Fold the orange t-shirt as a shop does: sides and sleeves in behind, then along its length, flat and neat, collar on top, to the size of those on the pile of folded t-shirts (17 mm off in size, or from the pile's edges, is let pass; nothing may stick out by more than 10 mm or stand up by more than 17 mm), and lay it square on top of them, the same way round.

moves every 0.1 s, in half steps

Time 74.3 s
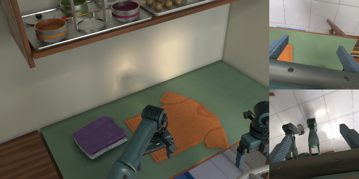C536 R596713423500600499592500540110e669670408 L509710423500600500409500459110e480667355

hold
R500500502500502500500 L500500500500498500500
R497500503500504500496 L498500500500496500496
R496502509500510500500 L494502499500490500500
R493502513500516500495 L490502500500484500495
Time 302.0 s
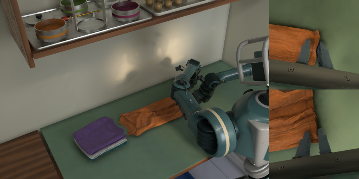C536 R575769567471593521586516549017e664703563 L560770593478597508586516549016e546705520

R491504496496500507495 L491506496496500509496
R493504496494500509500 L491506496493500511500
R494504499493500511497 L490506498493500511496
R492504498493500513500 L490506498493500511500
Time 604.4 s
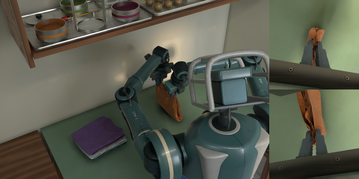C536 R540727541490593537587490549009e620674527 L524727566498597522587491548008e486690491

R489448495496500507500 L489448493496500507500
R485452494497500505500 L487452493497500505500
R482456491497500505500 L483456492497500505500
R480464489497500505500 L480462491499500506500
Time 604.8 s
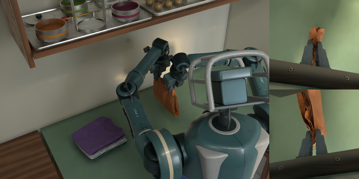C536 R537717539486593534587495549009e619670525 L521717564494598520587496548008e488684491

R478468488499500506500 L478468488499500506500
R478474488499500506500 L478474488497500505500
R480480491497500503500 L480478491497500505500
R483484492497500503500 L483484492
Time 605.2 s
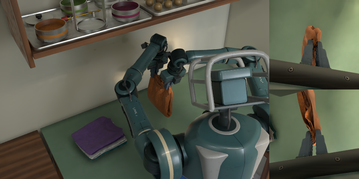C536 R533712537484593532587498549009e616668524 L517712562491598518588499548008e487680490

R487488493 L485490492
R491492496 L491492496500500502500
R494494499 L494494499
R498498500500502502500
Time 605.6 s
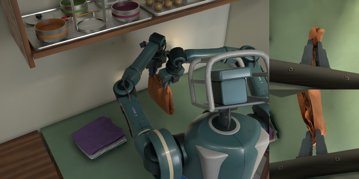C536 R531710536483593532587499549009e615667524 L515711561490598518587500548008e485680489

hold
R500500500
hold
hold
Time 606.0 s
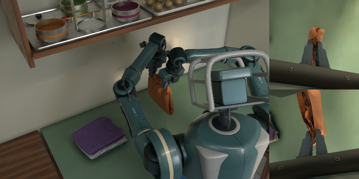C536 R531710536482593532588500548009e615667524 L515711561490598518587500548008e485679489

hold
hold
hold
hold
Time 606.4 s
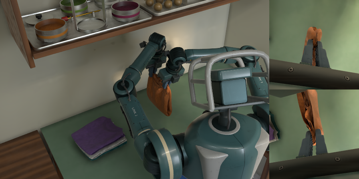C536 R531710536482593532588500548009e615667524 L515711561490598518587500548008e485679489

hold
hold
hold
hold
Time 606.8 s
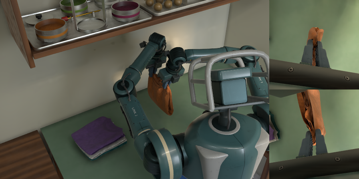C536 R531710536482593532588500548009e615667524 L515711561490598518587500548008e485680489

hold
hold
hold
B499504502
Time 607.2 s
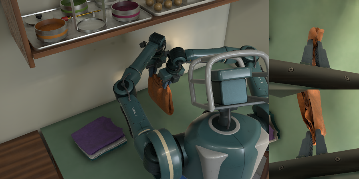C536 R531710536482593532588500548009e615667524 L515711561490598518587500548008e485680489

B498509505
B496515507
B495521510
B494526512
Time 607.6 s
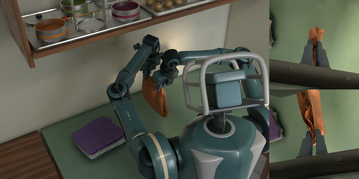C536 R522710531482593531586500550009e608667522 L506711556489598518586500551008e479680484

B493530514
B492533516
B491535517
B491536517
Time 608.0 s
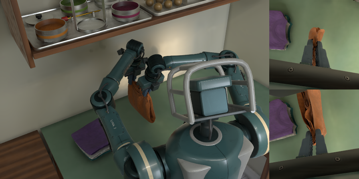C536 R504710521480593531584500554008e591667516 L487711545489598517584500555008e464679472

B491537517
B491536517
B491534517
B492531516
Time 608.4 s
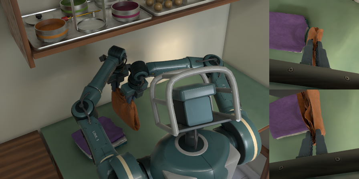C536 R486710509479593530581500558008e573667509 L468711532488598517581500559008e449680459

B494528513
L500500500 B495523511
B496518509
B497513506
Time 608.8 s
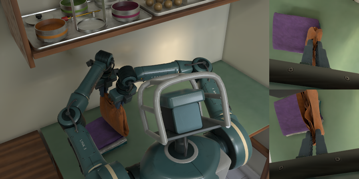C536 R476710502478593529579500561008e561667503 L456711524487598517579500561008e438680449

B498507503
hold
hold
hold
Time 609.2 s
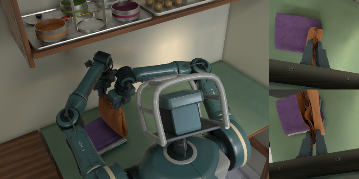C536 R475710501478593529579500561008e559667502 L455711523487598516579500561008e437680447

hold
hold
hold
hold
